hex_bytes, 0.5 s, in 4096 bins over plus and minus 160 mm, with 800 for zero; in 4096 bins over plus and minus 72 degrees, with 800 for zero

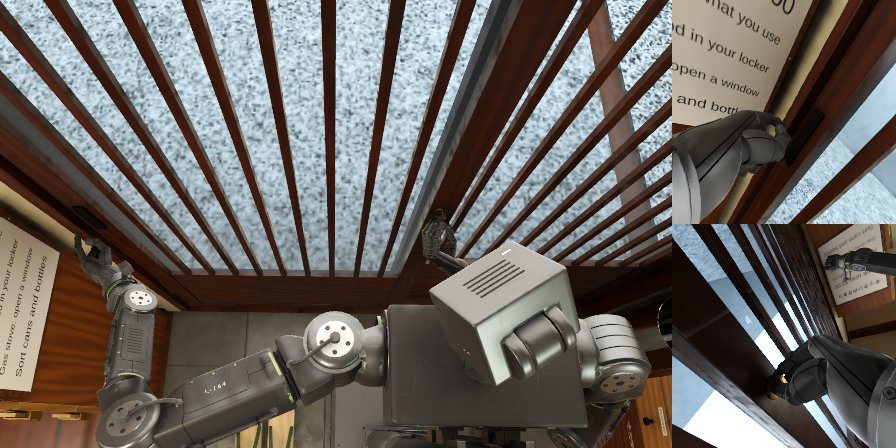R 216 991 381, 3 -34 94, -100 -5 2, 2, tips 13 31 104, 18 45 106, 3 46 105, -11 46 103, -23 43 92. L -481 1040 358, -4 38 93, 100 2 3, 0, tips 28 -65 79, 24 -92 102, 5 -33 54, -8 -32 49, -18 -31 46. Camera 1982, 0 94 35, 100 0 0

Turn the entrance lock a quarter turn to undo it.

7FF82280A8CF808A30FFF8028037F68067E37EC7FF7F0800800800800800800800800801801800800800FFF800800800800800800800800800800800800800800800
